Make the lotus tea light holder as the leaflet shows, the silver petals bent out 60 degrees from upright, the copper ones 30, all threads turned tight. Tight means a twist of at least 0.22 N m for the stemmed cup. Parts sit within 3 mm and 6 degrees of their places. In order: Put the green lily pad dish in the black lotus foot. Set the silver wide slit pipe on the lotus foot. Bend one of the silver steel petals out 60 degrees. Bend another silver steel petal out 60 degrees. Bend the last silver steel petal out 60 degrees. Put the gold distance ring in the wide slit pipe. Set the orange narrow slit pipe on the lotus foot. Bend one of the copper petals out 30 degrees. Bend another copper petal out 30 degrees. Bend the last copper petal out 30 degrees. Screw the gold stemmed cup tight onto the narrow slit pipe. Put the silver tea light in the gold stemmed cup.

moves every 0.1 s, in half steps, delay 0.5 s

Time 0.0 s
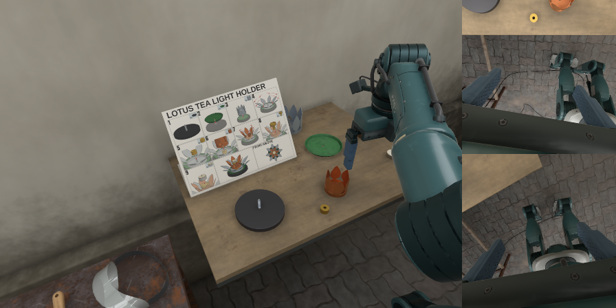C540 R647605384500600500598500517110e719561403 L564607363500600501598499517110e547565291

hold
B501501501
B503504504
B505509509
B508513514
B511517518
B514521522
B516525526
B517529530
B519532533
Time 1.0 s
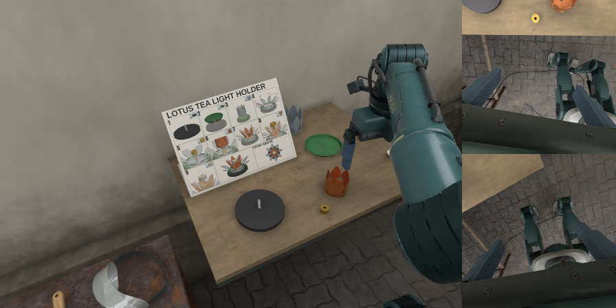C540 R644605385500600500598500519110e713561405 L561607362500600501598500519110e544565289

B521534536
B522536538
B522538539
B523540541
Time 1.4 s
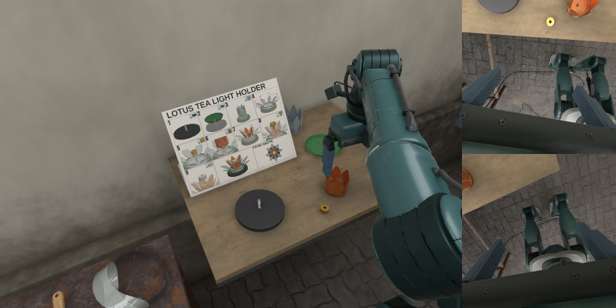C540 R629605387500600500597500526110e695561413 L548607359500600501597500526110e535565285

B524540542
B525540542
B524540542
B524539541
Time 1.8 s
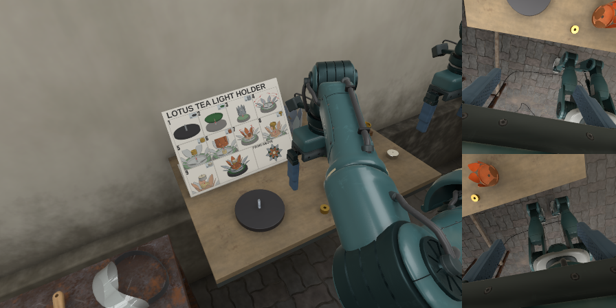C540 R605605388500600500593500536110e667561421 L528607352500600501593499536110e523565276

B523538540
B522536538
B520534535
B519531532
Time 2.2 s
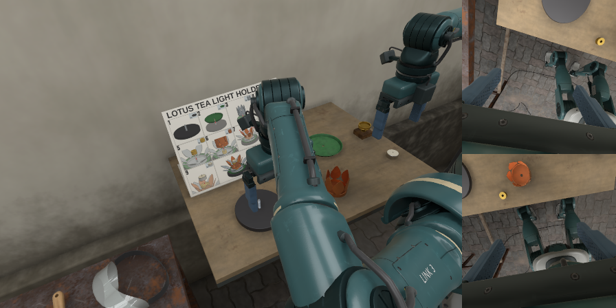C540 R578605387500600500588500547110e636561427 L506607341500600501588499547110e510565265

B517528529
B515524526
B513521522
B510517517
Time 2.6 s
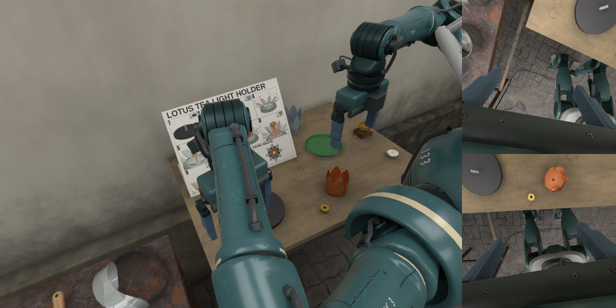C540 R553605382500600501582499557110e606561429 L486608328500600501582499557110e499565254

B508513513
B505508509
hold
hold
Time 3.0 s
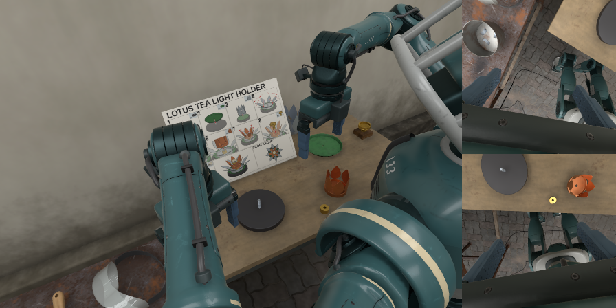C540 R535605377500600501577499564110e586561428 L473608318500600501577499564110e493565245

hold
hold
hold
hold
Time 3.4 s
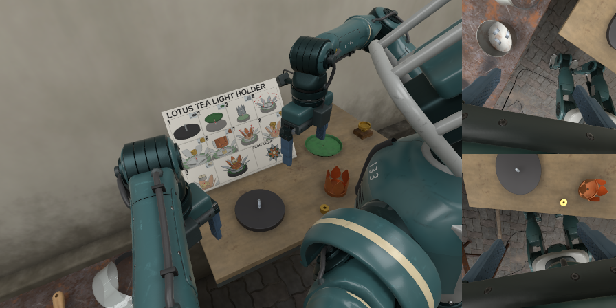C540 R528605374500600501575499566110e579561427 L468608313500600501575499566110e491565242

hold
R509496518500504500480 L497520494
R519494542500508500500 L493542487499502502500
R532506573499514502500 L491560484
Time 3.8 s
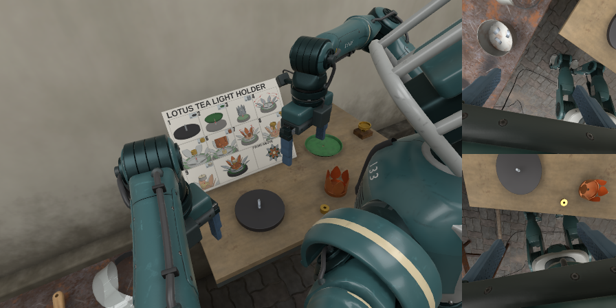C540 R528605374500600501575500566110e579561427 L468607313500600501575499566110e491565242

R542522597499518502500 L488570480498502499500
R549538609500522500500e589538558 L489574478498502499500
R549548609501522498500e593542551 L486576479500502500500
R549556609501522498500e592548544 L488574485500504500500
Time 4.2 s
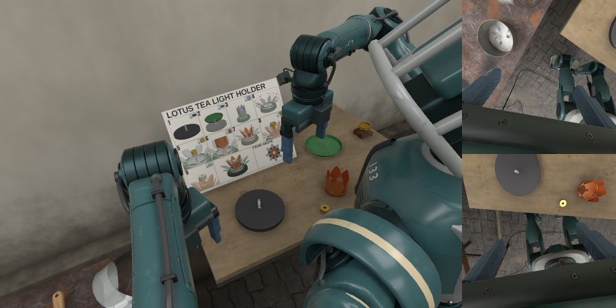C540 R530605378500600501577500564099e582561430 L467612312500600501575500566110e491567241

R548562607501522498500e590552536 L488568496500504500500
R545566603500522500500e587552528 L489552521499506502500
R544568600500522500500 L489532542499506502500
R540566591501520498500 L492510557500508500500
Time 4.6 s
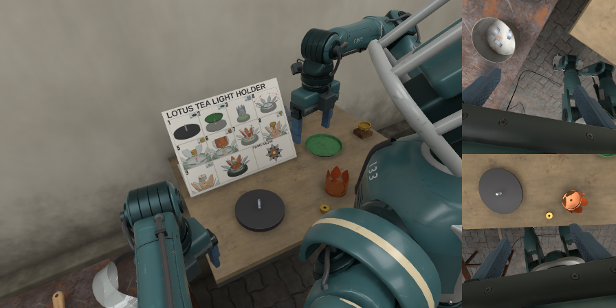C540 R539612399499600500585501552090e600569442 L465627308500600500576500565110e491573237

R537562580501518498500 L497494562498508499500
R530554568502516501500 L498488551500504500500e443552540
R523544555502512501500 L498490538e489448535
R521536542502510501500 L500488534500502500500e507394538
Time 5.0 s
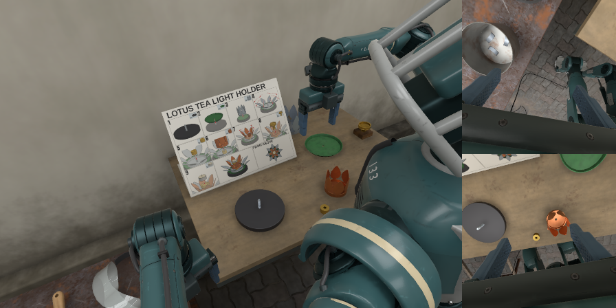C540 R549625421499600500593501538090e619581448 L462638311500600500579500562110e485577240

R518534539500510500500 L501488537500504500500e503414542
R516534538501510498500 L499490536502504501500
R520546549500512500500 L497490535502504501500
R530568568500516500500 L498488538500504500500
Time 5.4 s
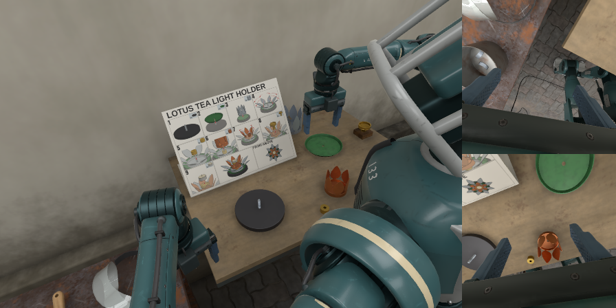C540 R556637435500600500596500527090e629589449 L462637321500600500580500559110e475582247

R537584580500520500500 L501492532500504500500
R534588577502520501500e528528494 L500496518
R527576560502518501500e521518495
R518556539502512501500 L501500498
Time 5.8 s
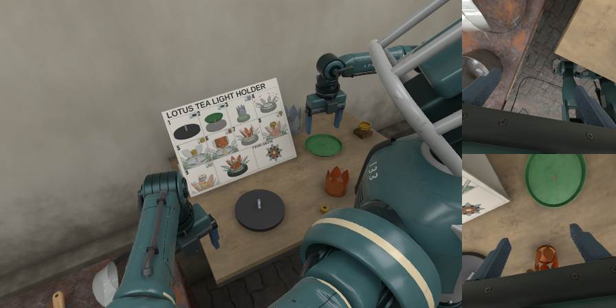C540 R560645444500600500598500520090e635593448 L462634329500600500582500557110e474569256

R508534523500508500500
R504516509
hold
hold
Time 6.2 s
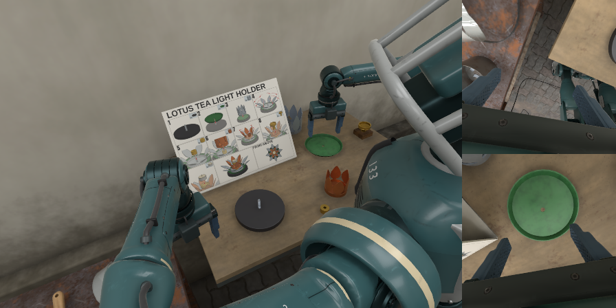C540 R567662459500600500600500506090e640599447 L462633333500600500583500556110e473565260

hold
hold
L499500497500498500500
L497498494
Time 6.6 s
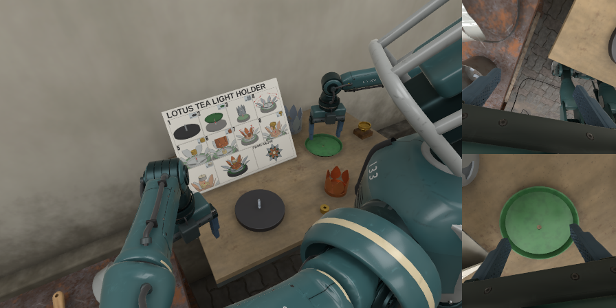C540 R568667462500600500600500502090e641600447 L462633333500600500583500556110e473565260

L495496488500496500500
L492496485502494501500
L492496480502492501500e509510478
L492496477502490501500e513510475
L491496475503490499500e511516474
L492498473503490499500e510524472
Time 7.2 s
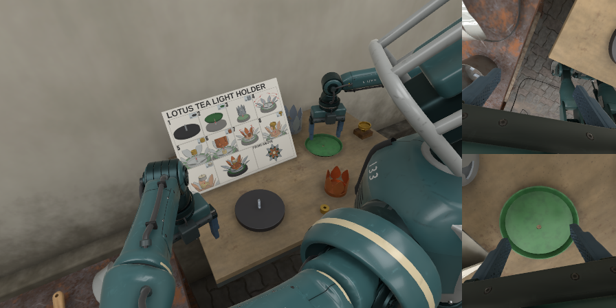C540 R568667462500600500600500502090e641600447 L462633332500600500583500556110e474566259

L492498473503490499500e510524472
L496500473502490496500e509532471
L497502476503492495500e506536472
L500506478505492496500e507538474
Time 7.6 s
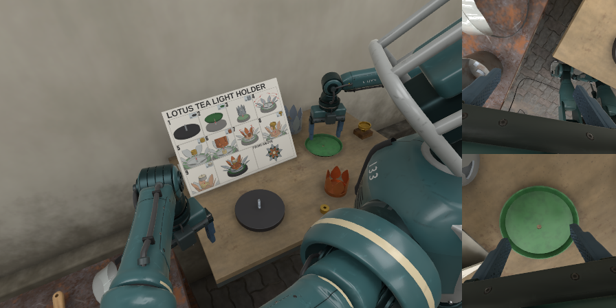C540 R568667462500600500600500502090e641600447 L460632328500600502579499562110e476569253

L500506482505492496500e503542477
L505508487503494495500e498546483
L506510492503498495500e495548488
L508510497502500496500e492548494
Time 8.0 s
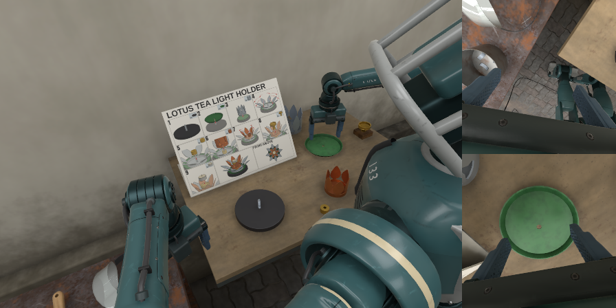C540 R568667462500600500600500502090e641600447 L459632322502600504574496567110e478576247

L508508502502502496500e488546501
L510508507502504496500e486544506
L509506509502506496500e484542509
L510504512499506497500e479540514
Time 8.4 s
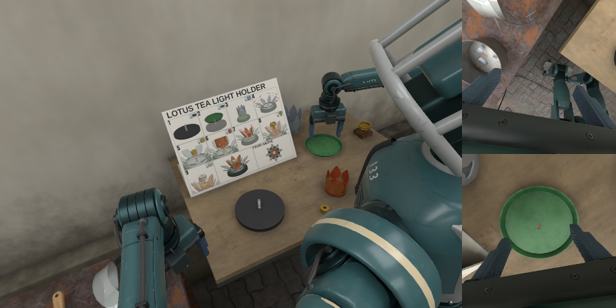C540 R568667462500600500600500502090e641600447 L459633319505600507571491570110e478585243

L508500515498508499500e479530518
L509500518497508501500e478522520
L508498515496508503500e479518523
L505496516496510503500e481516524
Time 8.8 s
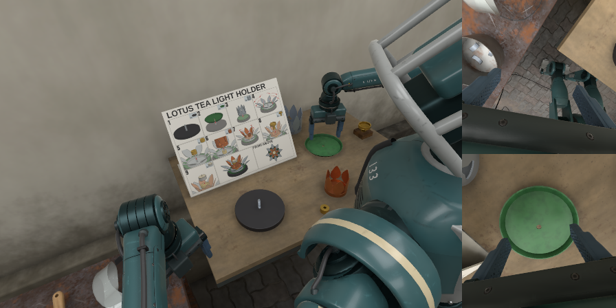C540 R568667462500600500600500502090e641600447 L461635320508599509572488569110e475595243

L503494515495510504500e481512524
L504492514497508505500e481510524
L502492513496508507500
R500500500 L502492510494506506500
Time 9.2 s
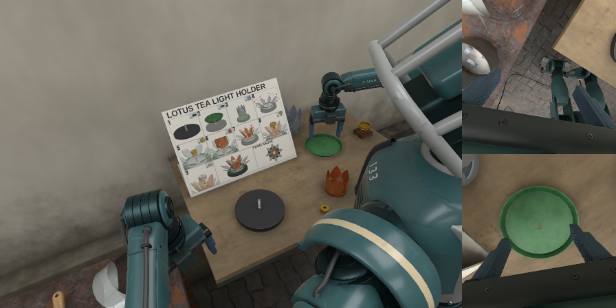C540 R568667462500600500600500502090e641600447 L462635323508599507575489565110e471600248

L500492509495506504500
L501492507497504505500
L500494504497504505500
L501496503
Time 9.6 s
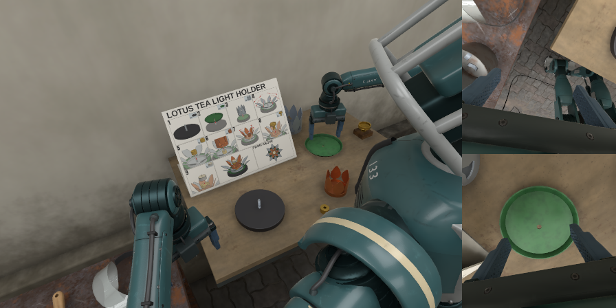C540 R568667462500600500600500502090e641600447 L463634325505600504580493560110e467602253

L499498502
L499498502
hold
hold
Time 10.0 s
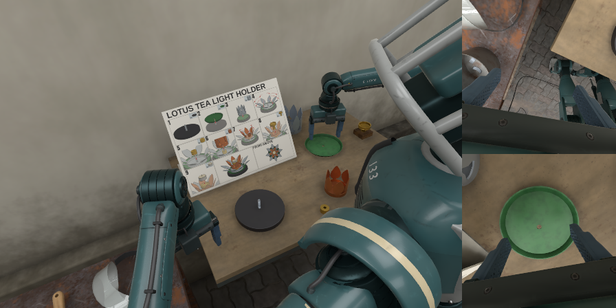C540 R568667462500600500600500502090e640600447 L463632327501600501582499557110e464605257

R500516500
R499532497
R500542496
R499542497
